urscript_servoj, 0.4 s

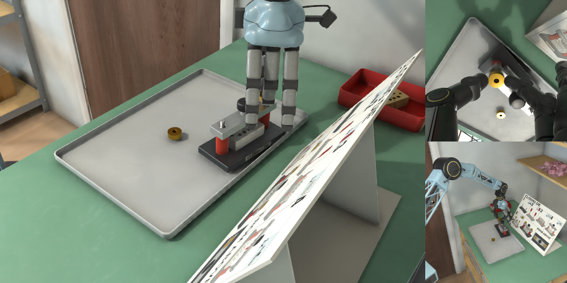R joints -11 50 -16 80 15 53 66, 850 23 106, -1 0 -100, 27 -96 0, 24, tips 0 -25 175, 30 99 175, 0 23 178, -30 96 176. Torso joints 518. Camera 968 -665 538, -24 74 -63, 95 31 0
servoj([-0.1996, 0.8657, -0.2765, 1.3919, 0.2599, 0.9253, 1.1599])
rq_move(214)
set_thumb([0.000, -0.025, 0.175])
set_index([0.030, 0.099, 0.175])
set_middle([0.000, 0.023, 0.178])
set_ring([-0.030, 0.096, 0.176])
set_torso([0.518])

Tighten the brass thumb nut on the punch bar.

servoj([-0.0945, 0.8435, -0.1061, 1.3934, 0.0999, 0.9149, 0.5484])
rq_move(208)
set_thumb([0.000, -0.027, 0.175])
set_index([0.030, 0.103, 0.172])
set_middle([0.000, 0.025, 0.178])
set_ring([-0.030, 0.102, 0.173])
